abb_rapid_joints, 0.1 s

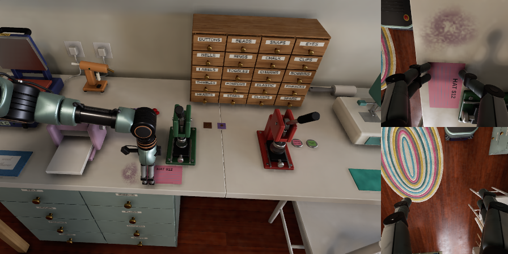R joints 57 0 58 0 -115 -90, 657 -237 322, 0 0 -100, 0 100 0, 126, tips 0 -75 146, 12 74 147, -12 74 147. L joints -7 39 83 40 -77 -95, 370 478 17, 0 -1 -100, 0 100 -1, 53, tips 0 36 145, 12 -34 146, -12 -34 146. Torso joints 848. Camera 505 -22 749, -1 71 -71, 100 4 3
T_ROB_R: MoveAbsJ [57.4,0.0,57.9,-0.1,-115.3,-90.0], vmax, fine, tool0;
T_ROB_R: g_MoveTo 126.1;
T_ROB_R: Set_thumb [0.0,-74.9,145.6];
T_ROB_R: Set_index [11.5,73.6,146.7];
T_ROB_R: Set_middle [-11.5,73.6,146.7];
T_ROB_L: MoveAbsJ [-7.3,38.7,82.7,40.3,-76.8,-94.8], vmax, fine, tool0;
T_ROB_L: g_MoveTo 53.4;
T_ROB_L: Set_thumb [0.0,36.2,145.0];
T_ROB_L: Set_index [11.5,-34.4,146.4];
T_ROB_L: Set_middle [-11.5,-34.2,146.1];
Set_torso [848.4];

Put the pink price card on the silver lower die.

T_ROB_R: MoveAbsJ [57.2,0.0,58.2,0.0,-115.4,-90.0], vmax, fine, tool0;
T_ROB_L: MoveAbsJ [-8.2,40.2,85.0,41.7,-77.9,-93.4], vmax, fine, tool0;
T_ROB_L: g_MoveTo 38.4;
T_ROB_L: Set_thumb [0.0,30.2,144.3];
T_ROB_L: Set_index [11.5,-29.4,145.7];
T_ROB_L: Set_middle [-11.5,-29.2,145.3];
